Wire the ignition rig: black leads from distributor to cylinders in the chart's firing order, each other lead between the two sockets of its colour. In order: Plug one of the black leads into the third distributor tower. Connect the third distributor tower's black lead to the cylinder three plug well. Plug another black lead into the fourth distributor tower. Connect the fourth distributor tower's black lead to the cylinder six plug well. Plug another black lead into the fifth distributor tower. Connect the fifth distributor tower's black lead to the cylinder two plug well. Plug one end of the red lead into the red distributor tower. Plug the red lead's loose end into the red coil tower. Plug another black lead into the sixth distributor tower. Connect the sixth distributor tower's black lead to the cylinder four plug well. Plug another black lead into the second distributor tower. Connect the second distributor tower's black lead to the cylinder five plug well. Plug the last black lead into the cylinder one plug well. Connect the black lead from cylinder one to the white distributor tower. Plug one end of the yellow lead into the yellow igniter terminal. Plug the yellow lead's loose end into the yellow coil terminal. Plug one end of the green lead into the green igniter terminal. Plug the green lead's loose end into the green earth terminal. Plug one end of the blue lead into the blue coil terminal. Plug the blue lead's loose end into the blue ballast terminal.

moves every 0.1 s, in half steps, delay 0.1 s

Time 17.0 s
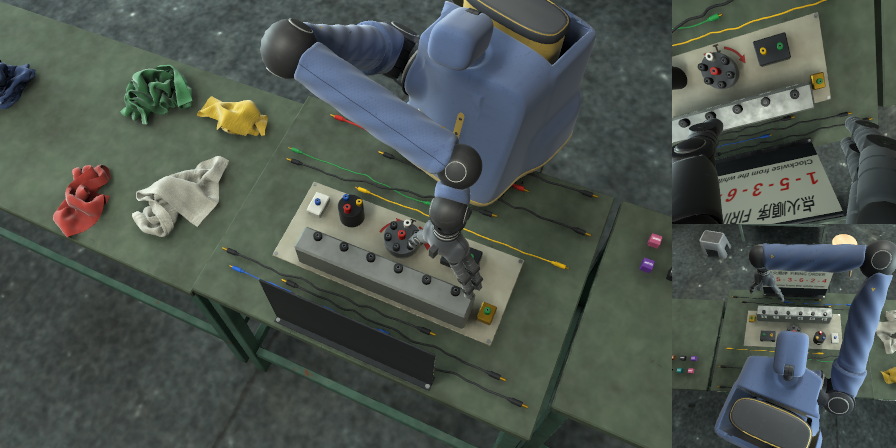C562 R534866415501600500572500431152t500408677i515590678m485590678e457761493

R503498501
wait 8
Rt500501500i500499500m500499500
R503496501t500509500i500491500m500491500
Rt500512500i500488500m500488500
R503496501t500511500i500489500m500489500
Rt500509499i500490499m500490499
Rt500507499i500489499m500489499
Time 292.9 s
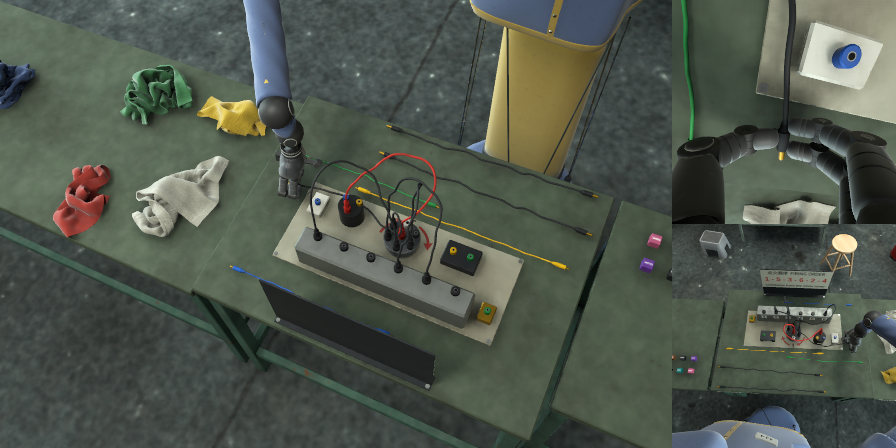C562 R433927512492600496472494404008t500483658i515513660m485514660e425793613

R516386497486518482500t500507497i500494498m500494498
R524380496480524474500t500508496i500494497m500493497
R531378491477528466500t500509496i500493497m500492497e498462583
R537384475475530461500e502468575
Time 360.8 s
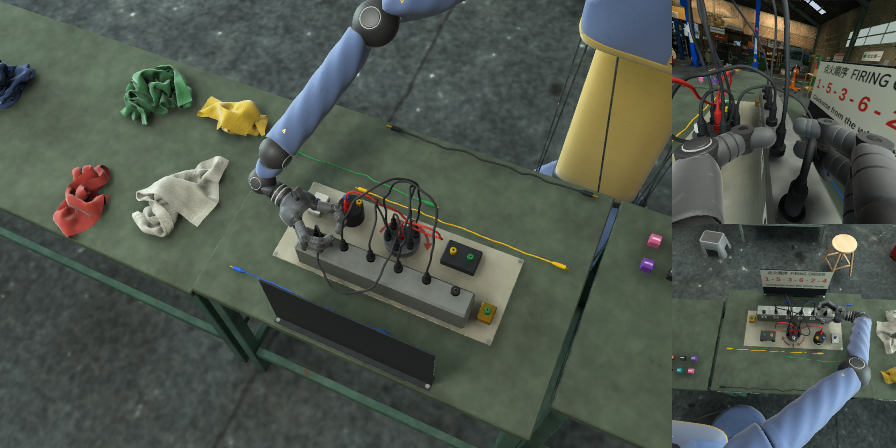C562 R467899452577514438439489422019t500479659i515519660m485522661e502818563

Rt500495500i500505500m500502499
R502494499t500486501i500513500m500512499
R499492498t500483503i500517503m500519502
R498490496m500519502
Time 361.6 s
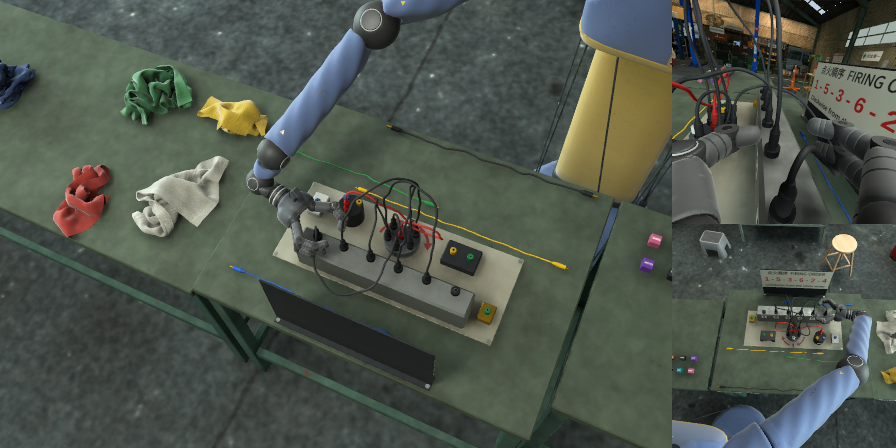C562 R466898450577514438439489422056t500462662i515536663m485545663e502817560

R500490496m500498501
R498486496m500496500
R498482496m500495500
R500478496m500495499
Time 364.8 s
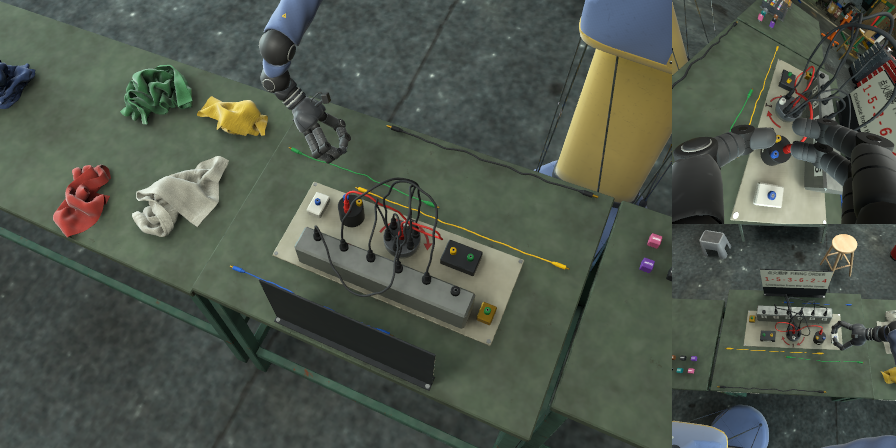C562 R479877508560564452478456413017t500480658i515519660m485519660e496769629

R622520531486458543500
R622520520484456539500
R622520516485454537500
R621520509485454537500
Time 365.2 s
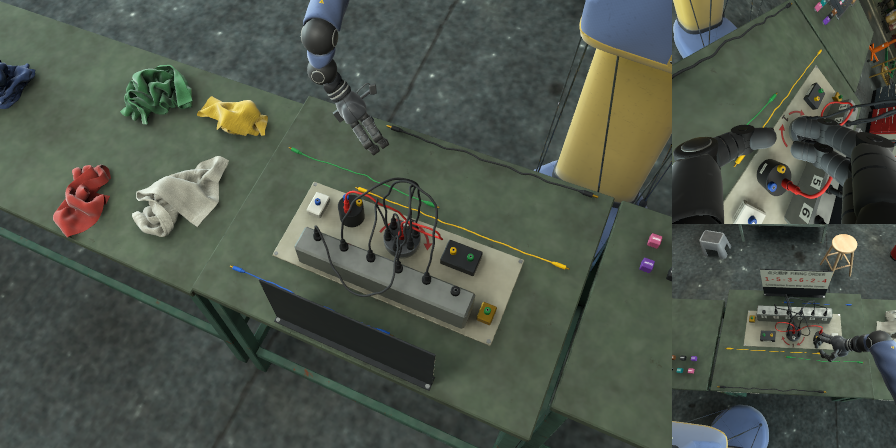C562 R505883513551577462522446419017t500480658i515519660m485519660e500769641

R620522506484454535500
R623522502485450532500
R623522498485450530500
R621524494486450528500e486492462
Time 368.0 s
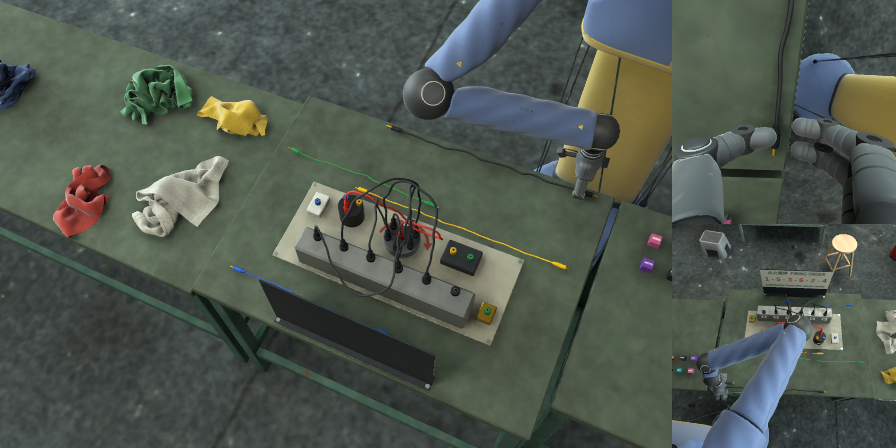C562 R642930503509600502539494592017t500480658i515519660m485519660e530817503

hold
hold
hold
hold
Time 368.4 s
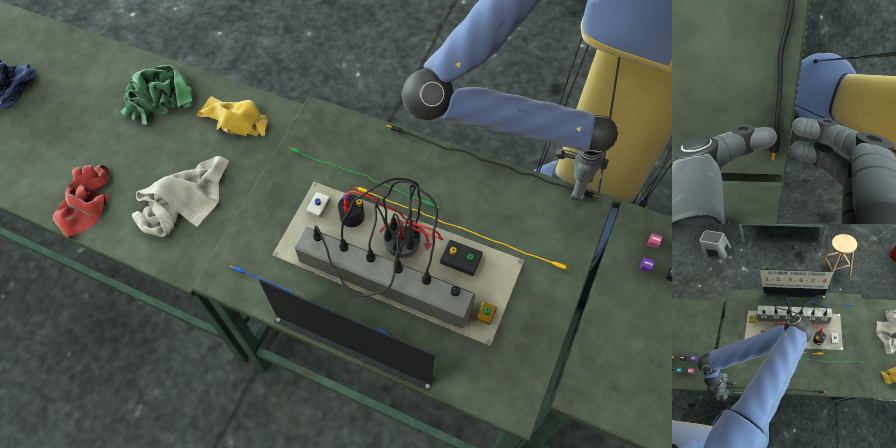C562 R642931503509600502539494592017t500480658i515519660m485519660e530817504

hold
R500500500
hold
hold
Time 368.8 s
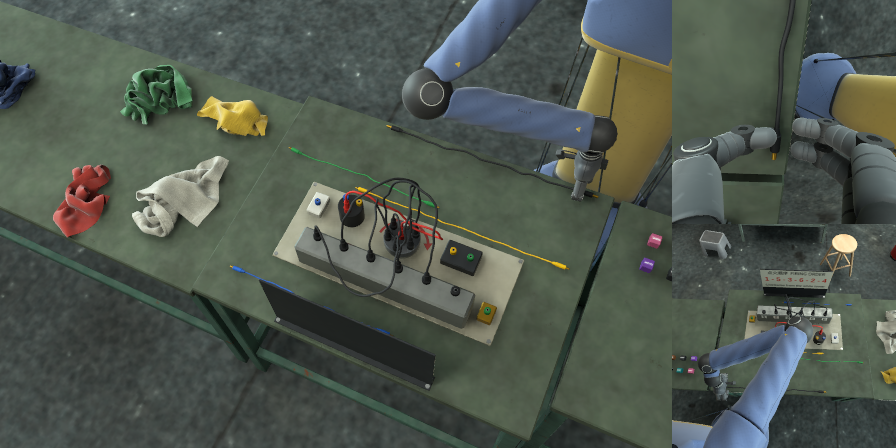C562 R641931503509600502539494592017t500480658i515519660m485519660e530817504

R502498499
hold
hold
R504500498498502501500
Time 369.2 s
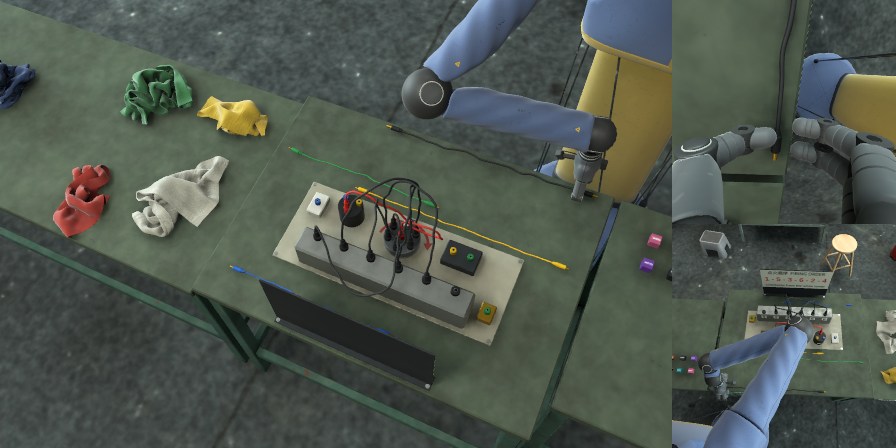C562 R641931502509600502540494592017t500480658i515519660m485519660e530817504

R507502495
R508504494501504502500
R508504492
R508504492500502500500
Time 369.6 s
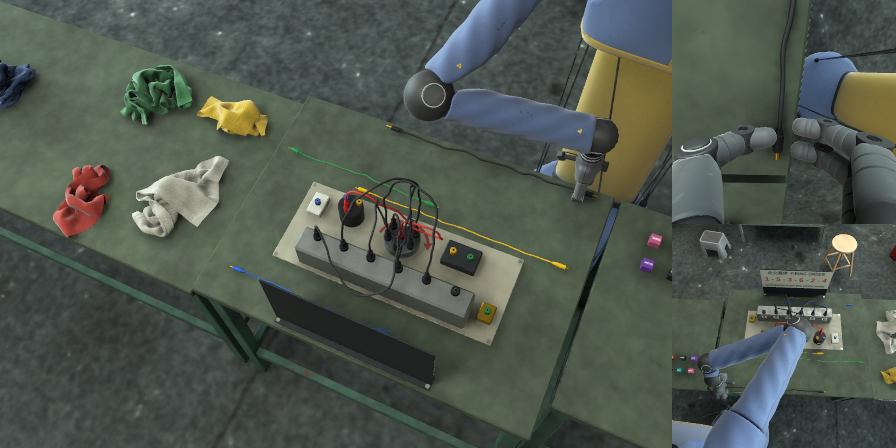C562 R642932501508600502542495591017t500480658i515519660m485519660e531818503

R507502495500504500500
R507502495498504501500
R506502493
R507504495500502500500
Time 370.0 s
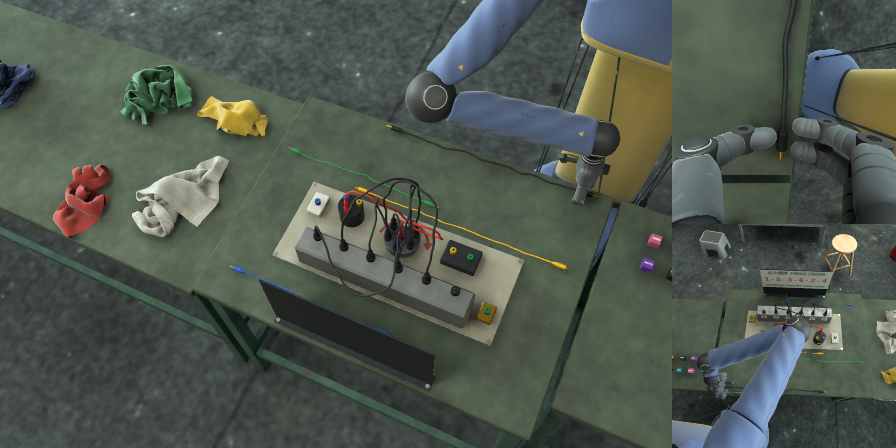C562 R643933499508600501544495590017t500480658i515519660m485519660e532819502

R509506496
R510506498
R508506499
R508506499
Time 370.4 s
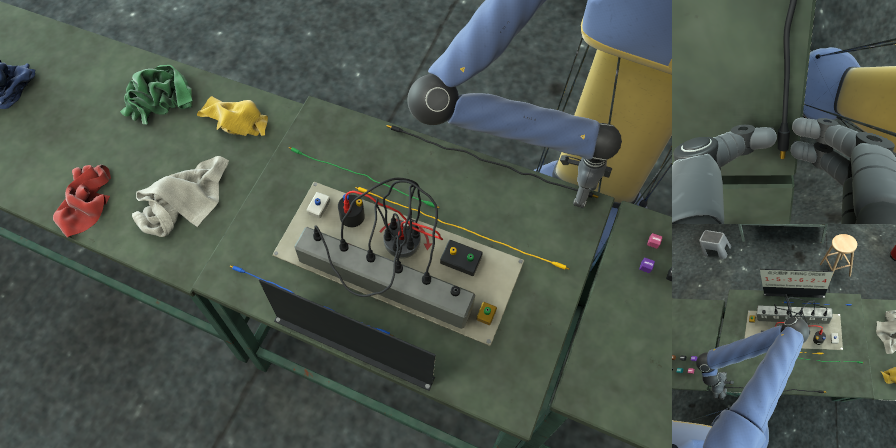C562 R644935499508600501544495589017t500480658i515519660m485519660e533820502

R509506501
R509506501
R510506498
R510506498
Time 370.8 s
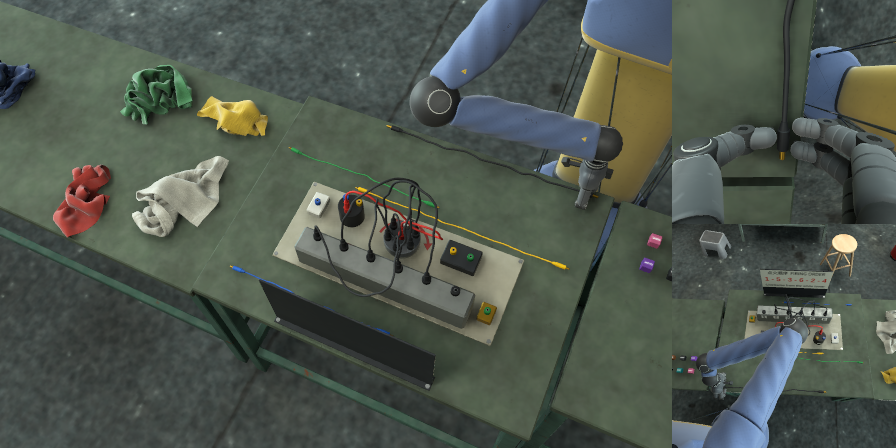C562 R646937498509600501544495589016t500480658i515519660m485519660e535822501

R501498502
R499496503i500501501
Rt500499501
hold
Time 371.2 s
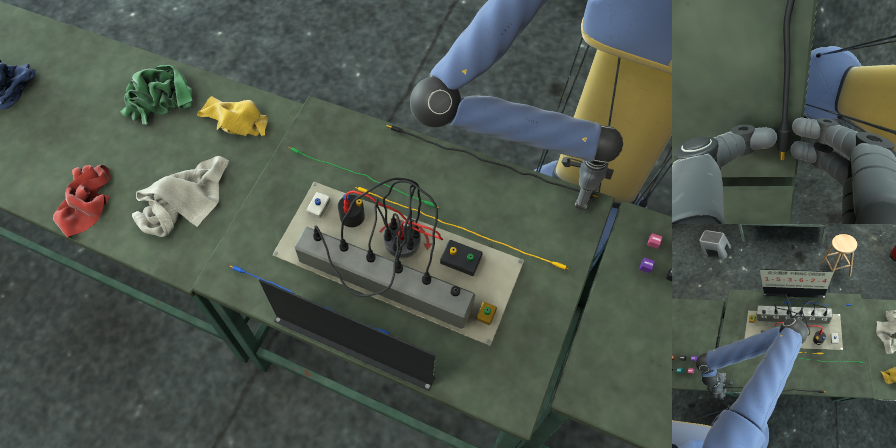C562 R645937498509600501544495589017t500480658i515519660m485519660e534822502

hold
hold
R503500501
R503502501
hold
Rt500499501
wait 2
R503500501t500504500i500495500m500496500
R503498501
Rt500504500m500496500
Rt500499500i500495500m500495500
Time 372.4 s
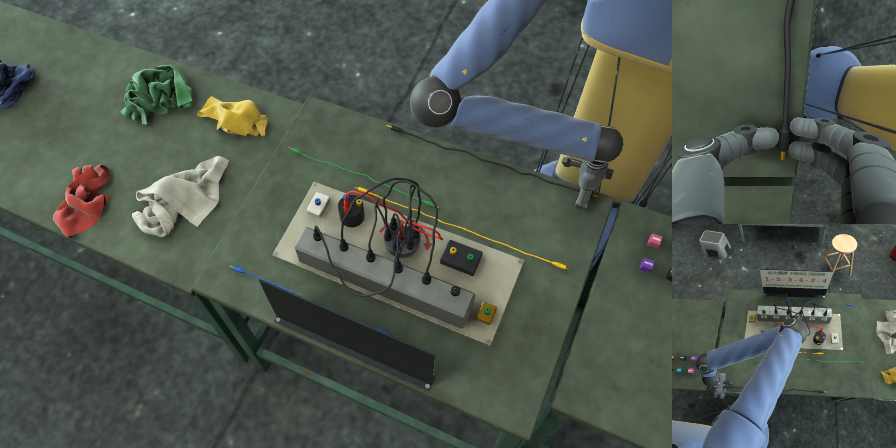C562 R645936498508600501544495589011t500483658i515515660m485516660e534822502

Rt500500499i500499500m500499500
Rt500504497i500497498m500497498
Rt500508496i500496497m500496497
hold
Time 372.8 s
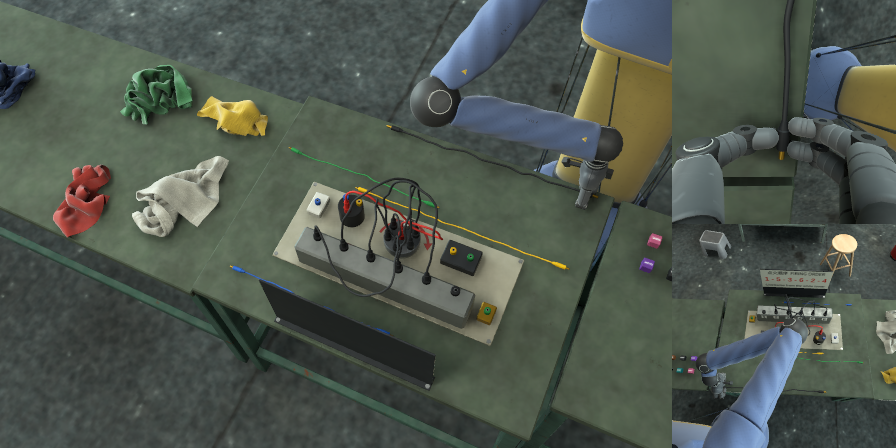C562 R645937498509600501544495589009t500483657i515514660m485515659e534822502

Rt500505498m500496498
Ri500495498
R503494501
R503476501499508503500
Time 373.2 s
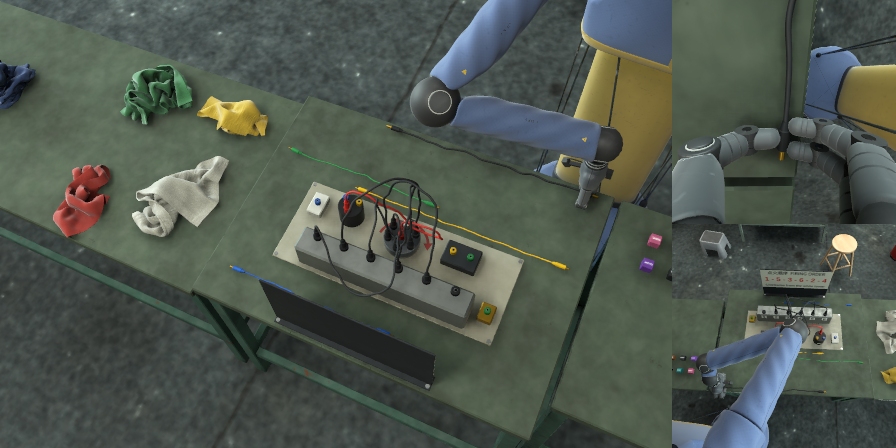C562 R645936498509600501544495589008t500484657i515514660m485515659e534822502

R502456499499516503500
R495438493498530501500e487448486
R485430485498546501500t500505498e483414475
R471434473498562501500e472414490
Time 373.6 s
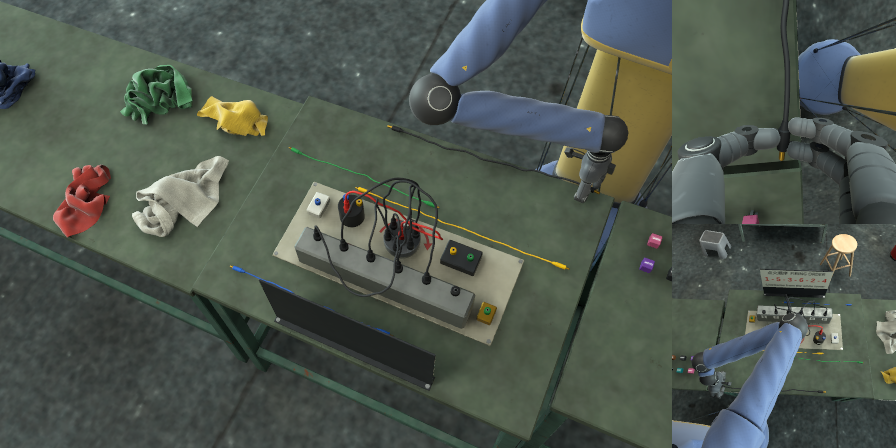C562 R643924497508600498564497577008t500484657i515514660m485515659e533810497

R458442461496574500500t500506498i500494497m500495498e458436520
R449452456495578498500t500507497i500493497m500494498e450456541
R447456453494582496500m500494497e448460546
R447460453495582493500t500508496i500492496m500493496e450464552
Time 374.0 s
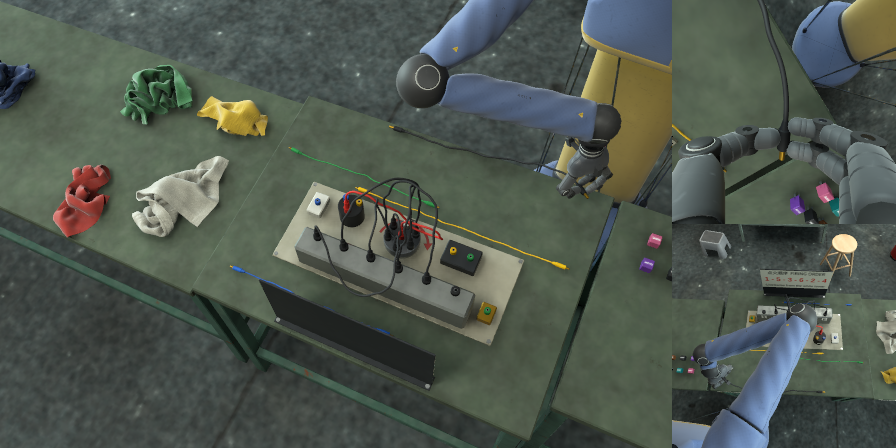C562 R632913487506599490596497528007t500484658i515514660m485515660e524799503

R447460451495580493500e453470553
R446462449492580492500m500493497e455472554
R448464450492580491500e457472553
R447466451491580489500e457476557
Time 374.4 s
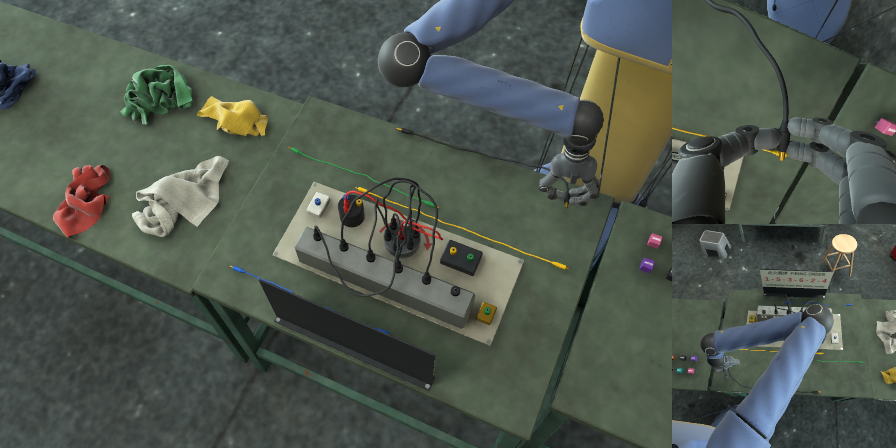C562 R620905476504598482594490468007t500485658i515514660m485514660e515792513

R444466450492580486500e457482564
R444468450490580482500e460488569
R444468450489578483500e462504570
R445470452486576482500
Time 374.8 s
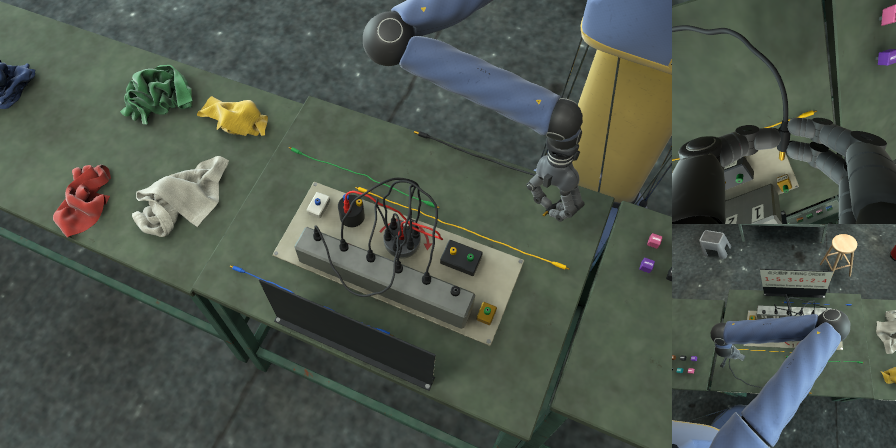C562 R607898464503596473557476421007t500485658i515514660m485514660e507789525

R447472451485576480500
R447472453482574477500
R447474453479574476500
R448478455478570474500e475512574
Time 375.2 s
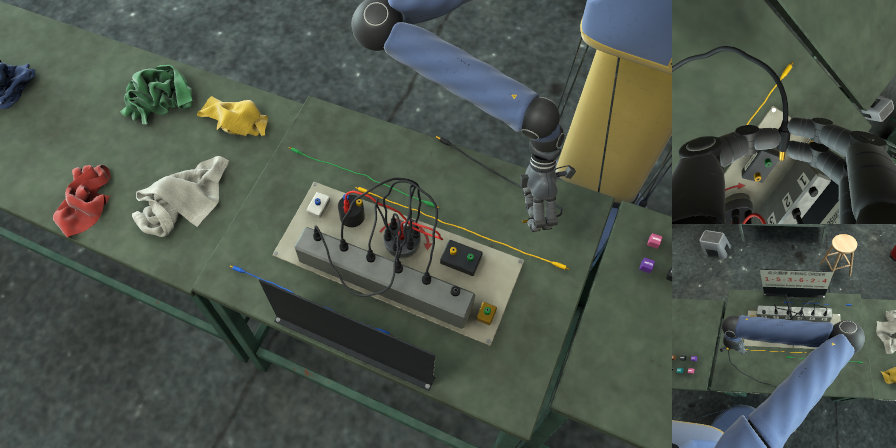C562 R594892453500592460500460408007t500485658i515513660m485514660e501791539

R450480454475566472500e477514579
R450480454470564471500
R452486458468560470500
R454490459464556467500
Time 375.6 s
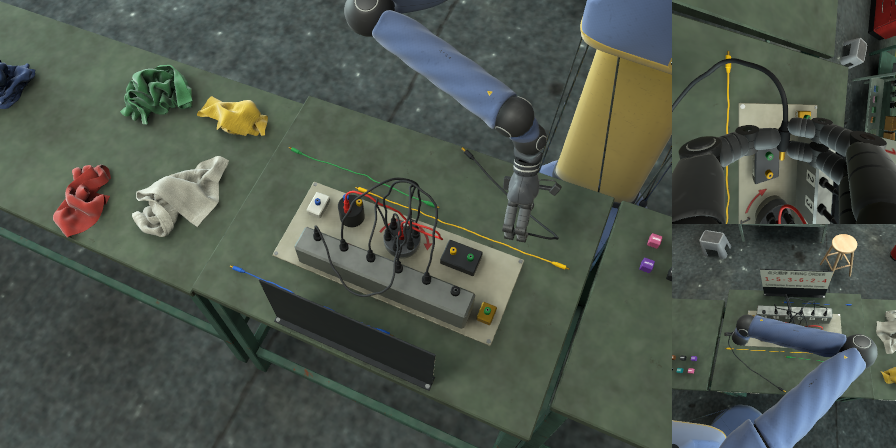C562 R582888442496583444448450430007t500485658i515513660m485514660e497796554

R458494461462550466500
R462496466462542471500e493552607
R466498471463534474500
R472502475464526476500
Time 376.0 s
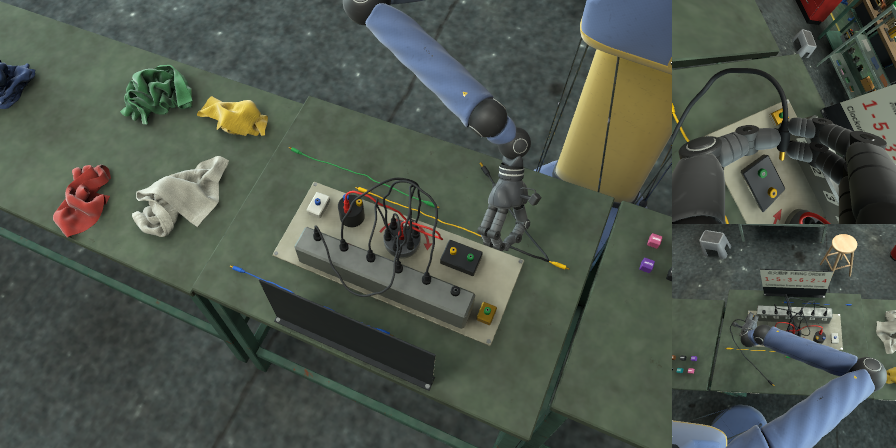C562 R572888433491567427419453466007t500485658i515513660m485514660e496807573

R477506477463520479500
R476508480464518481500
R475508478461518480500e519558540
R471510473455518476500e524566527
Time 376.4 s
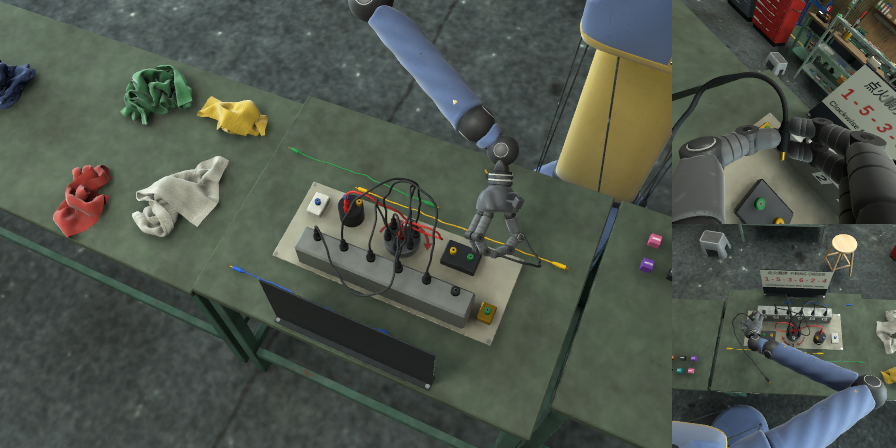C562 R565889428489549414408462490007t500485658i515513660m485514660e499818584

R466514471452518473500e532576519
R462516471449516472500e536580509
R458518468449514472500e538578497
R452520468457510475500e534566492
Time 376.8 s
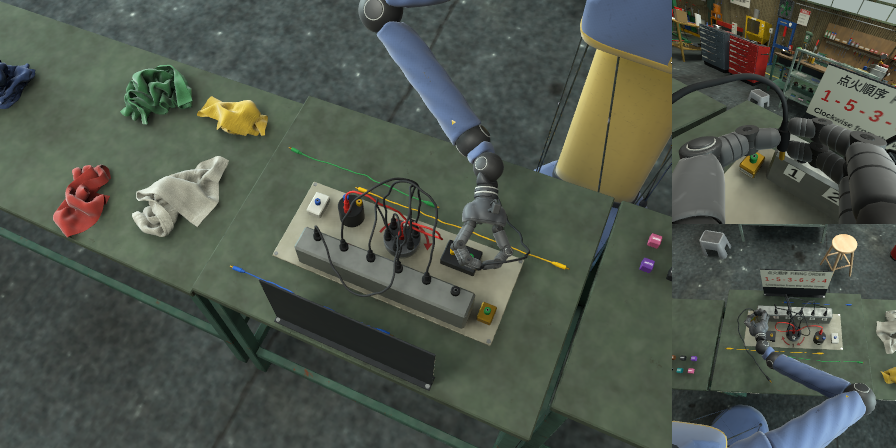C562 R555892420485520403402484512007t500485658i515513660m485514660e506833585

R449518472465506480500e526546489
R454514478480502489500
R466510486
R484502494i500493497
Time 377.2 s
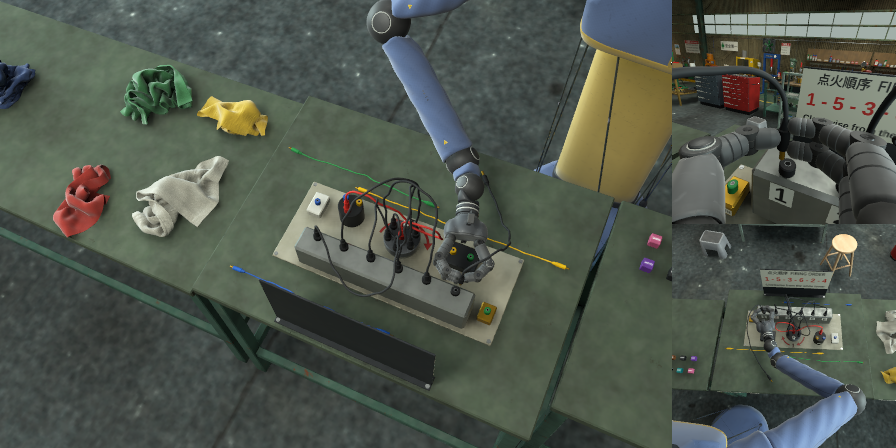C562 R544895415485506401401496515007t500485658i515513660m485514660e509839584

R497498499t500505498i500495498m500495498
hold
hold
Rt500506497i500494497m500494497
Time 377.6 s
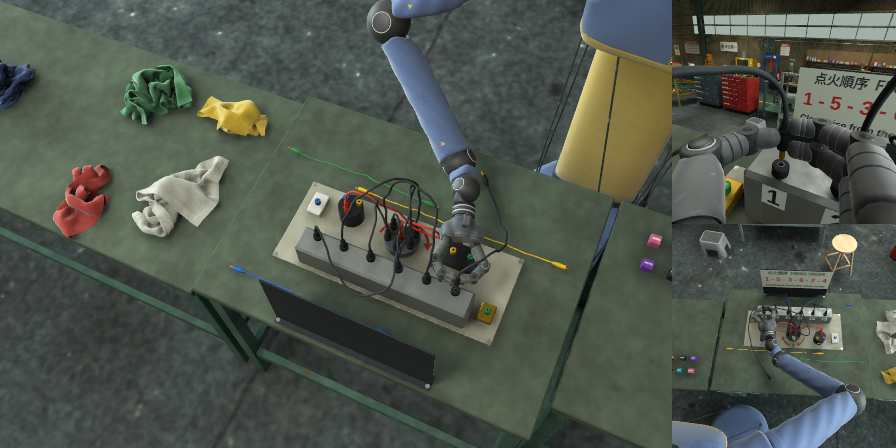C562 R544895415484506401401496515007t500484658i515514660m485515660e509839584

hold
R504496500
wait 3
R504500500
R503504503499500503500
R503504503
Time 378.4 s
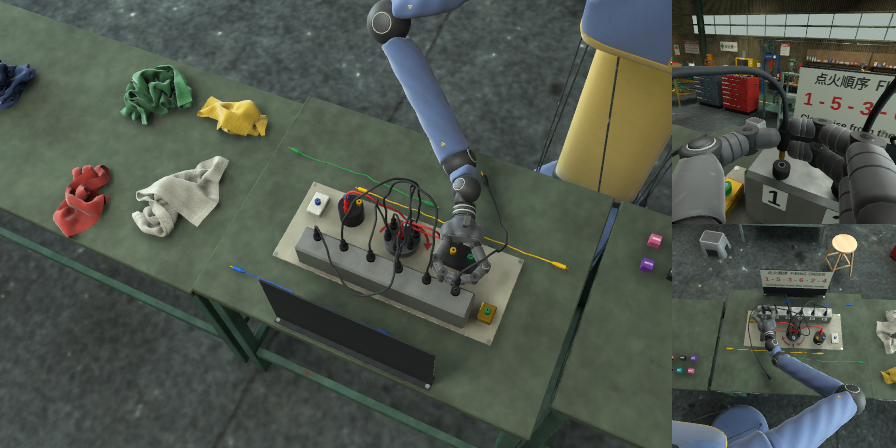C562 R544896415484506401401496515007t500484658i515514660m485515660e510839583

R503504501
R503504501
R503506501498500501500
R502504499
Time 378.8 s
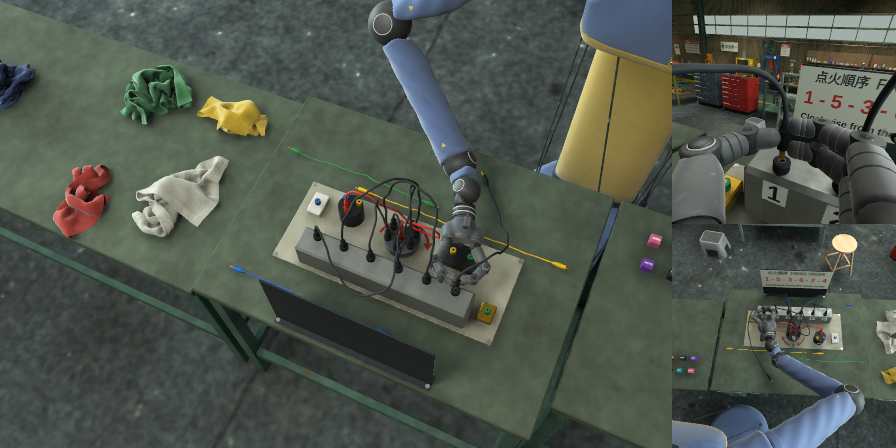C562 R544897415484505401401495515007t500484658i515514660m485515660e510841583

R501502497
R503502497
R503502497
R503500497
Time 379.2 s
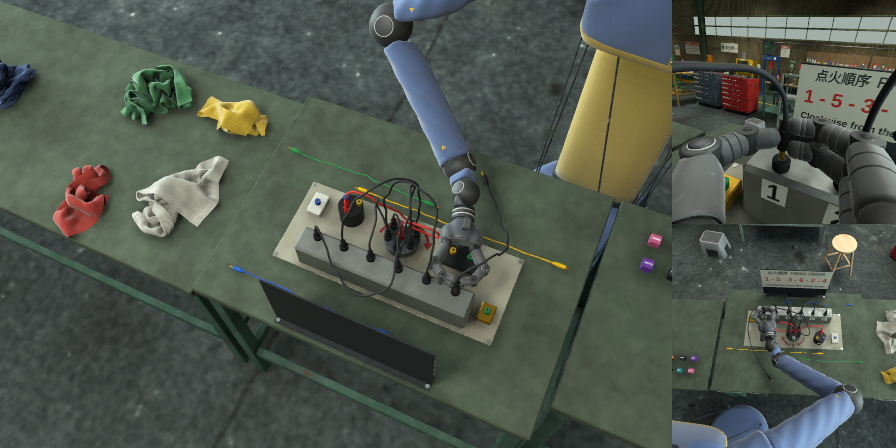C562 R544899414484504401401495515007t500484658i515514660m485515660e511842582

R501500497
R500502496
R500502496
R502502495
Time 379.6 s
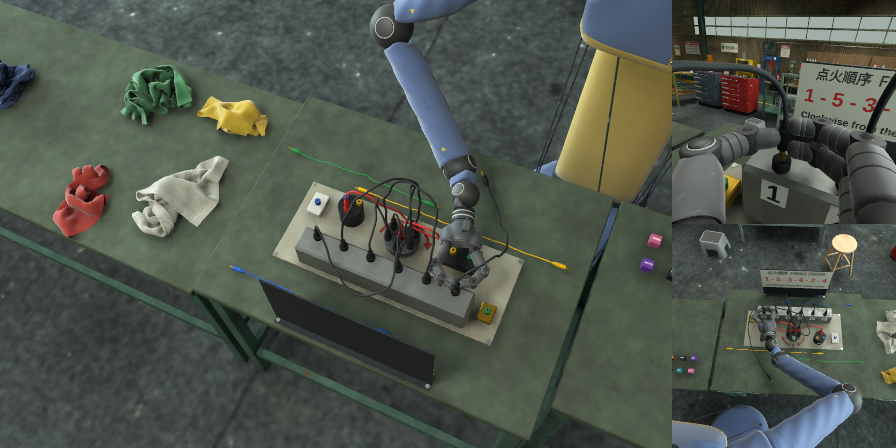C562 R543899414484504401401495515007t500484658i515514660m485514660e511842582

R503496503t500507496i500493496m500493497
R503494503t500507497
Ri500493497
hold
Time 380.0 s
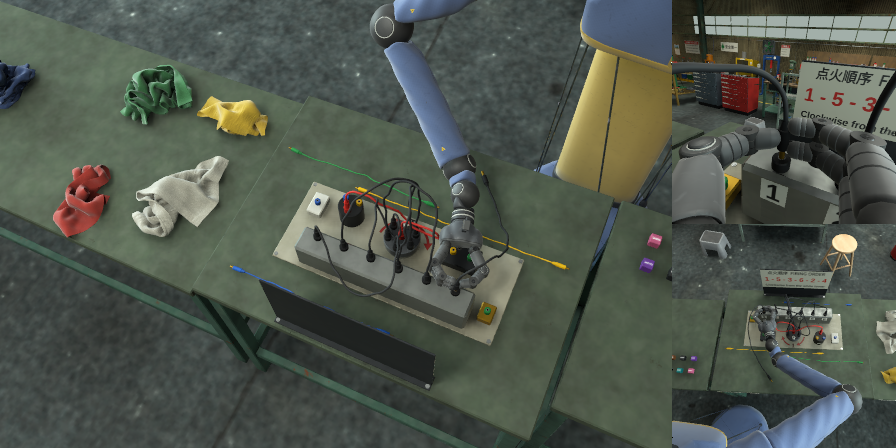C562 R543899414484505401401495515007t500485658i515513660m485514660e511842582

hold
hold
R504498500t500508496i500492496m500492497
R503500501
R503502501
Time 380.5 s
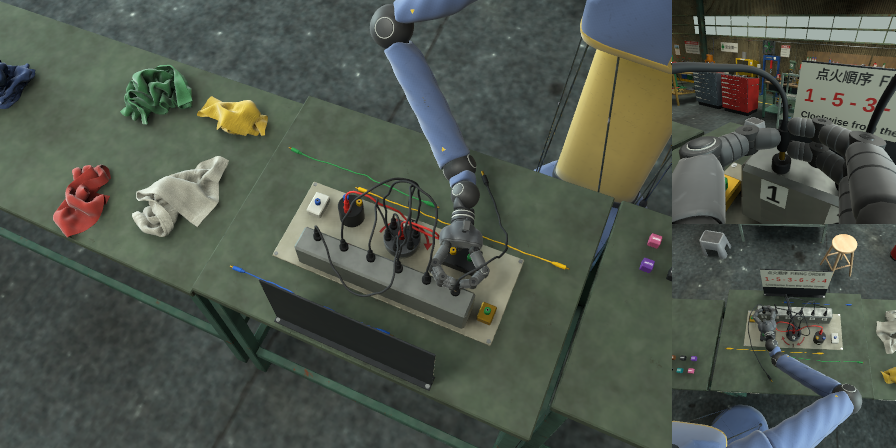C562 R544899414484504401401494515007t500485658i515513660m485515660e511842582

R503504501m500492496
R503506501i500493496m500493496
R504508500t500509496i500492496m500492496
R504510500
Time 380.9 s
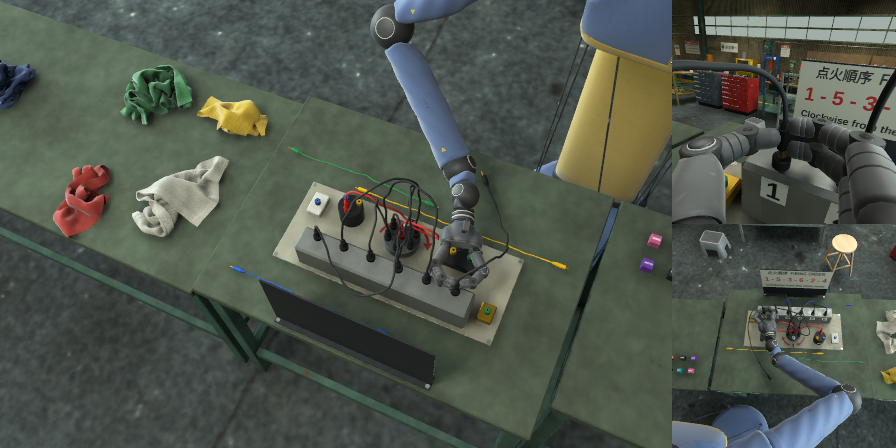C562 R543901414484504401401494515007t500485658i515513660m485514660e512843582

R503508501
R504506498
R504506498
hold
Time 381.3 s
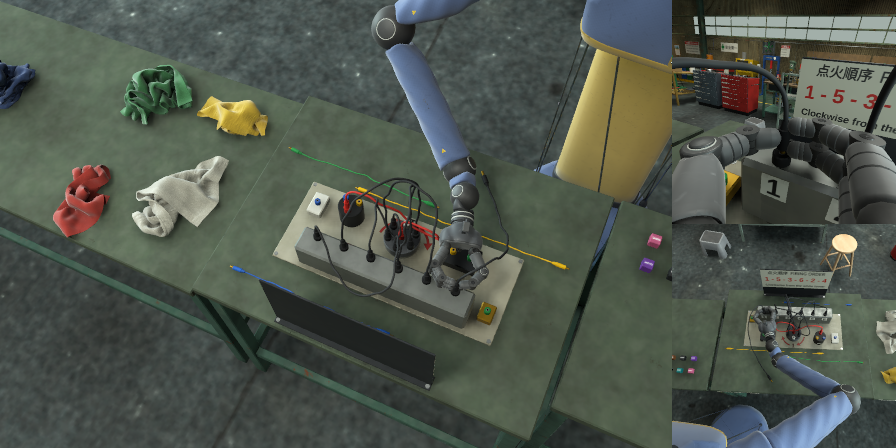C562 R543902414484504401401495515006t500485658i515513661m485514660e512843582

hold
R503498501
hold
hold
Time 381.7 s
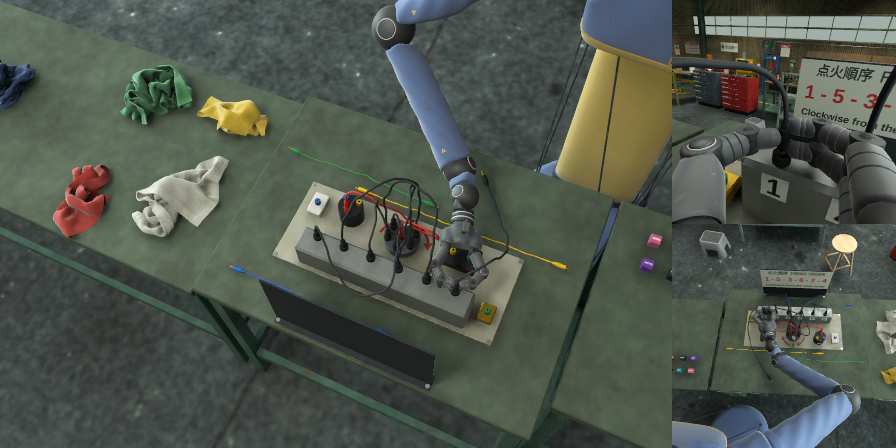C562 R543902414484505401401495515006t500485658i515513661m485514660e512843582

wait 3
R504498498t500507496i500493496m500493497
R504496498t500503498i500497498m500497498
R504494500502500499500t500498500i500502499m500501499
R504492498506500499500t500497501i500504500m500503500
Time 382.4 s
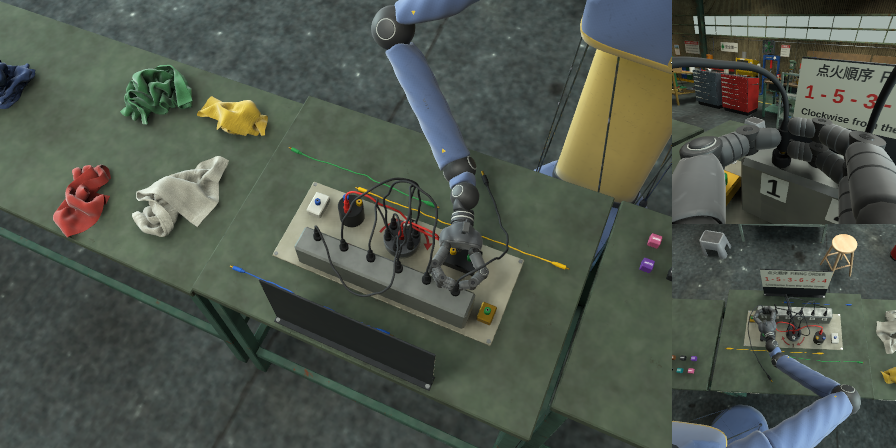C562 R543902414484505401401495515007t500484658i515514661m485515660e512843582

R503490497508500499500t500497501
R503488497508500499500t500500501i500501500m500499500
R504486498508500499500i500499500
R502488499508500499500t500503499i500498499
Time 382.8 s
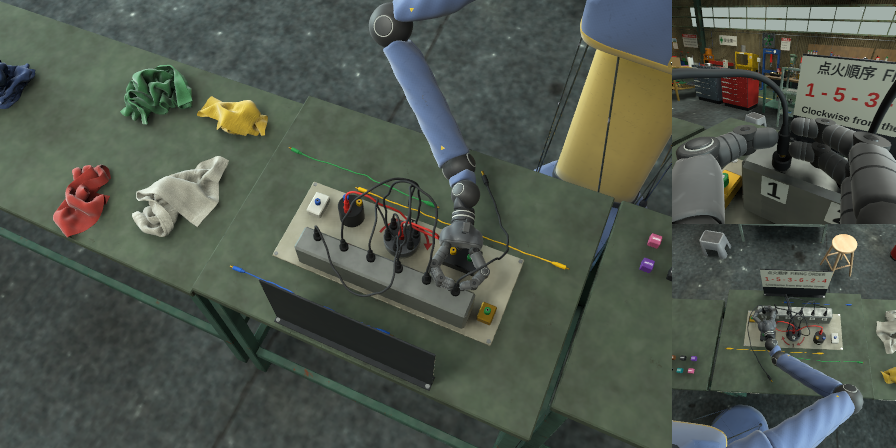C562 R543900413484511402401495515012t500482659i515517660m485517660e510840583

Rt500505497i500496498m500497498
Rt500506497i500496498m500496498
hold
Rt500509495i500494497m500492496
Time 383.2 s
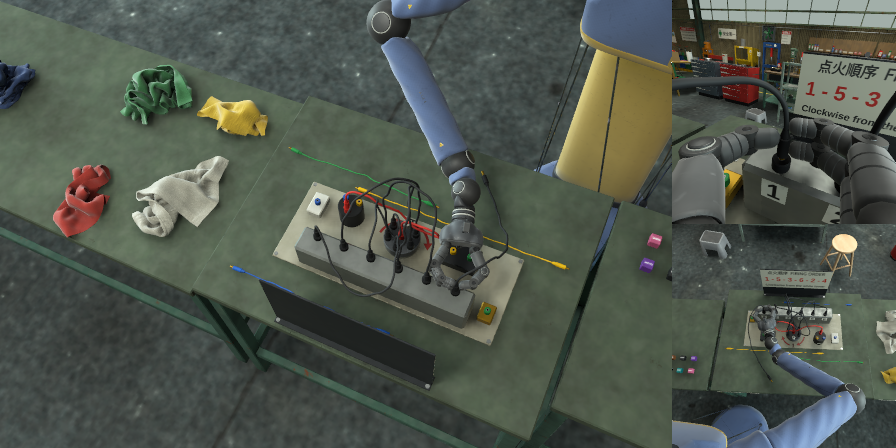C562 R543900413484513402401495515009t500484658i515514659m485516660e509839583

Rt500515491i500488494m500487493
Rt500518489i500486493m500485492
Ri500486493m500485492
Rt500517489m500484492
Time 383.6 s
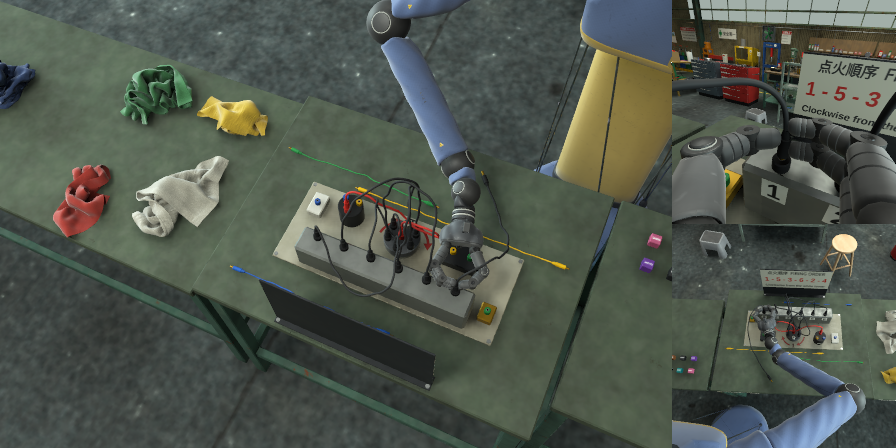C562 R543900413484513402401495515006t500486658i515513659m485515659e509839583

Rt500517489
hold
R503500501
R500508500
R500518500
R501528502
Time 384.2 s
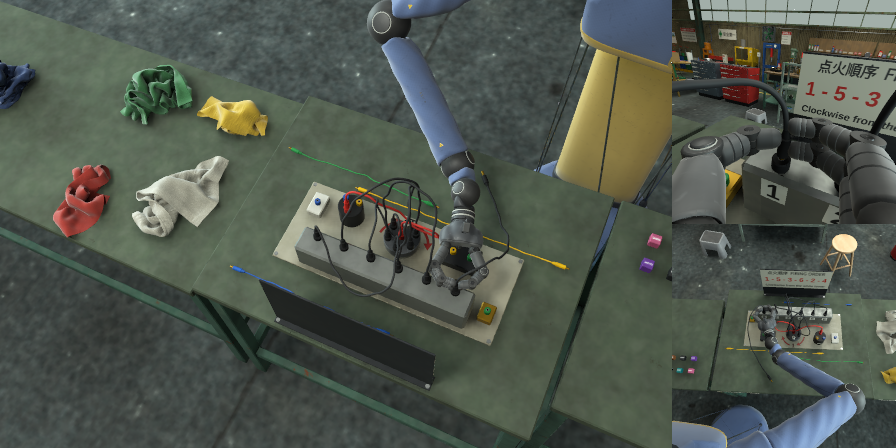C562 R543900413484513402401495515005t500486657i515513659m485515659e509839583

R501534502
R500532500
R500534500503500501500e504508494
Re502506495
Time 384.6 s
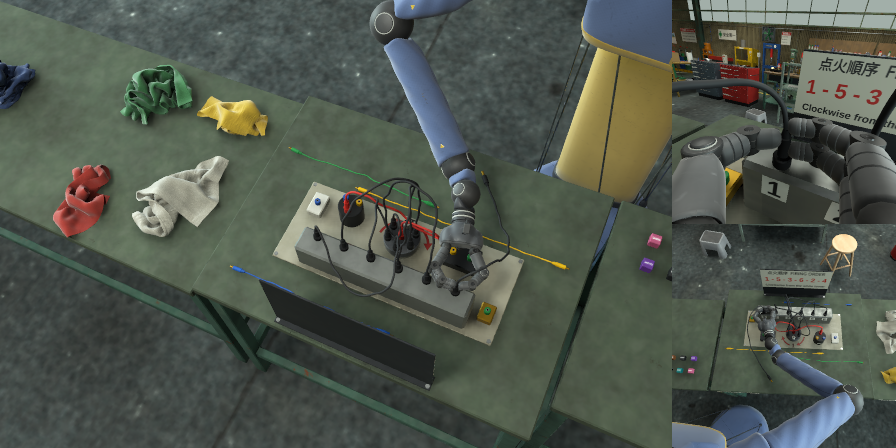C562 R543901413484513402401495515005t500486657i515513659m485515659e510840582

R499526503
R499512503
R501506502
hold
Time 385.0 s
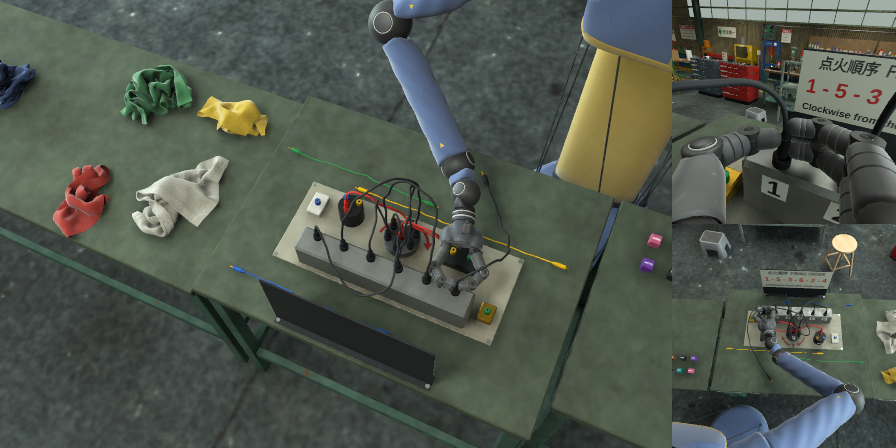C562 R543901413484514402401495515005t500486657i515513659m485515659e509839582

R501506502
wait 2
R501502502
R501500502
R500498500
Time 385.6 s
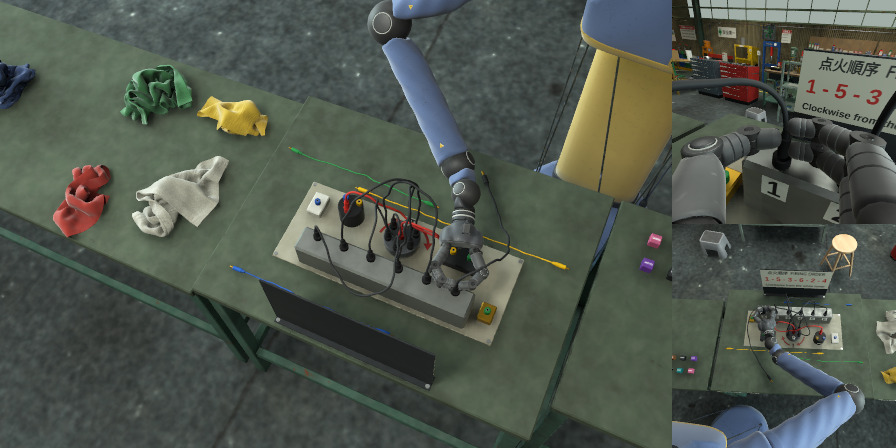C562 R543901413484514402401495515005t500486658i515513659m485515659e509839583

hold
hold
R500504500
R500508500
Rt500512492i500491495m500489494
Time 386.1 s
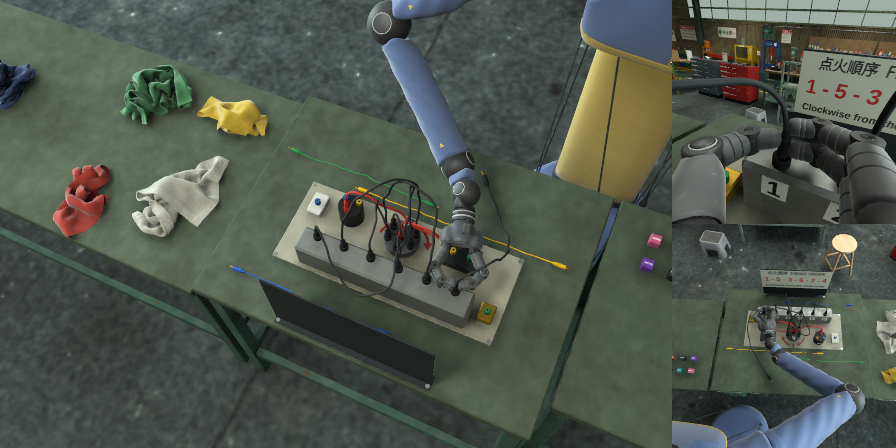C562 R543901413484514402401495515005t500486658i515513659m485515659e510840583

R500504500t500502498i500499499m500497498
Rt500494501i500505501m500503501
R501502502t500494501i500506501m500504501
R502498510t500494501i500507501m500504501
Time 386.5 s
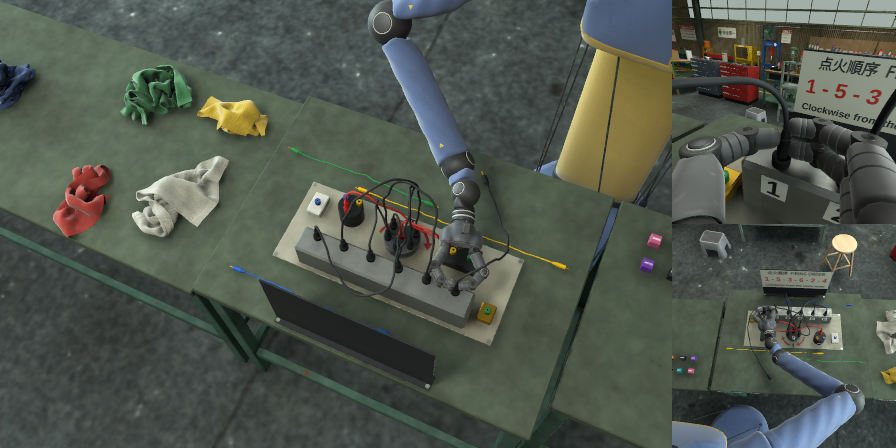C562 R543901413484514402401495515011t500483658i515515659m485516660e509840583

R505490517t500496501i500504501
R508486529t500499500i500501500m500501500e493486518
R509486535t500501500
R506490524
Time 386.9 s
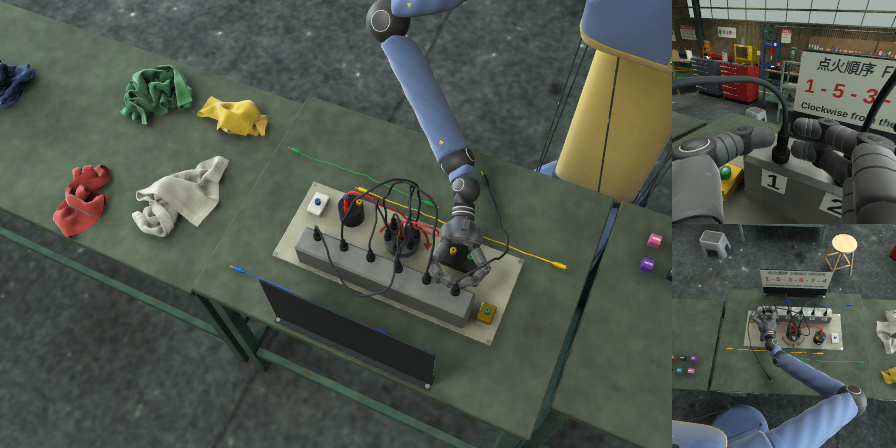C562 R544900418484514402401495515019t500478659i515520660m485519660e508837587

hold
hold
hold
hold
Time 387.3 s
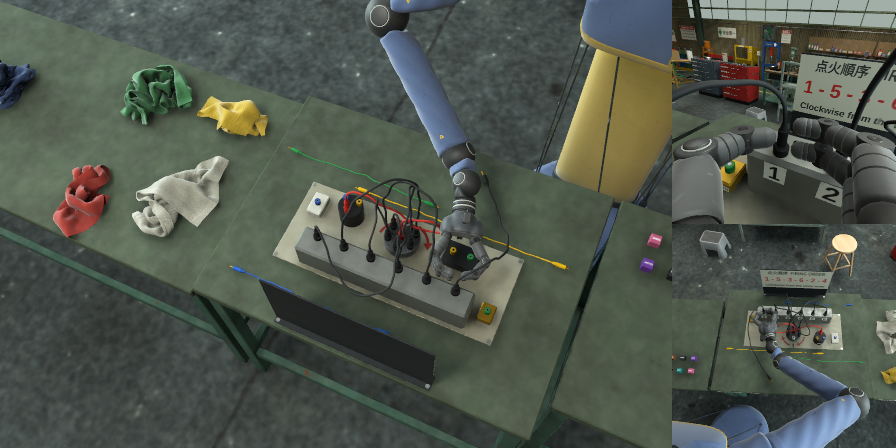C562 R544899419484514402401495515018t500479659i515520660m485519660e508837587

hold
R503498503
R502498504
hold
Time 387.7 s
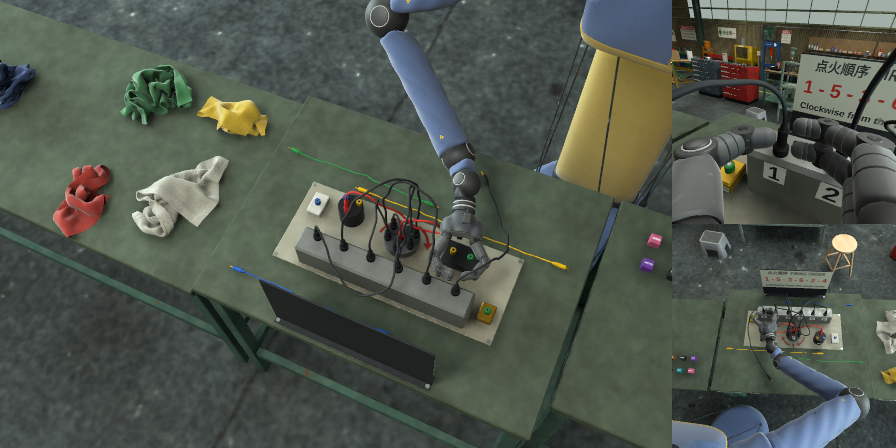C562 R544899420484514402401495515017t500479659i515520660m485519660e508837588

R503498501
hold
hold
R510486519503498507500
R520476542506498515500
